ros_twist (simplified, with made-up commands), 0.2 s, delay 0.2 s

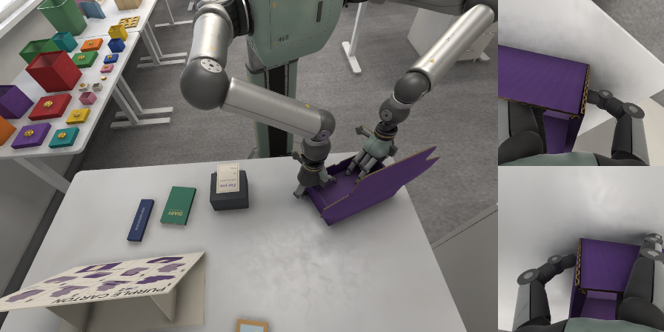R 498 -121 810, 5 -1 -100, -27 96 -2, 8, tips 0 -15 130, 23 95 135, 0 11 131, -23 96 134. L 498 112 813, 14 -11 -98, -14 98 -13, 5, tips 0 12 127, 23 -78 145, 0 -11 130, -23 -77 145. Base. Camera 844 -374 1566, -57 11 -81, 33 94 -11

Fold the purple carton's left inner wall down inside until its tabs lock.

right_twist: {linear: {x: -0.002, y: -0.005, z: 0.167}, angular: {x: 0.30, y: 0.03, z: -0.04}}
right_gripper: {position: 0.017}
right_thumb: {thumb_x: 0.000, thumb_y: -0.026, thumb_z: 0.003}
right_index: {index_x: 0.000, index_y: 0.000, index_z: 0.000}
right_middle: {middle_x: 0.000, middle_y: 0.025, middle_z: 0.000}
right_ring: {ring_x: 0.000, ring_y: 0.012, ring_z: -0.007}
left_twist: {linear: {x: 0.000, y: 0.000, z: 0.000}, angular: {x: 0.00, y: 0.00, z: 0.00}}
left_gripper: {position: 0.000}
left_thumb: {thumb_x: 0.000, thumb_y: 0.000, thumb_z: 0.000}
left_index: {index_x: 0.000, index_y: 0.000, index_z: 0.000}
left_middle: {middle_x: 0.000, middle_y: 0.000, middle_z: 0.000}
left_ring: {ring_x: 0.000, ring_y: 0.000, ring_z: 0.000}
cmd_vel: {linear: {x: 0.000, y: 0.000}, angular: {z: 0.00}}
